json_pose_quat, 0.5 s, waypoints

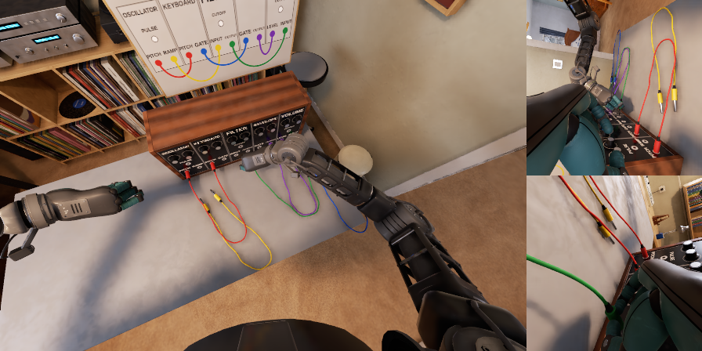R 521 17 910, 53 16 -83, -30 95 0, 3, tips 18 34 106, 18 58 108, 7 45 62, -11 43 56. L 381 329 1078, 65 -10 -75, 14 99 -1, 14, tips 17 -27 107, 17 -67 108, 6 -43 75, -10 -40 66. Base. Head -5 68. Camera 217 -5 1515, 37 -3 -93, -8 -100 0
{"right": {"position": [0.521, 0.017, 0.910], "rotation": [0.285, -0.146, 0.946, 0.043], "gripper": 0.003, "thumb": [0.018, 0.034, 0.106], "index": [0.018, 0.058, 0.108], "middle": [0.007, 0.045, 0.062], "ring": [-0.011, 0.043, 0.056]}, "left": {"position": [0.381, 0.329, 1.078], "rotation": [0.352, 0.064, 0.933, -0.027], "gripper": 0.014, "thumb": [0.017, -0.027, 0.107], "index": [0.017, -0.067, 0.108], "middle": [0.006, -0.043, 0.075], "ring": [-0.010, -0.040, 0.066]}, "base": [0.000, 0.000, 0.000], "head": [-0.082, 1.188]}

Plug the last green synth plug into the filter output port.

{"right": {"position": [0.523, 0.017, 0.909], "rotation": [0.290, -0.151, 0.944, 0.043], "gripper": 0.000, "thumb": [0.018, 0.040, 0.103], "index": [0.019, 0.052, 0.105], "middle": [0.007, 0.045, 0.063]}, "left": {"thumb": [0.017, -0.026, 0.107], "index": [0.018, -0.067, 0.108], "middle": [0.006, -0.043, 0.074]}}
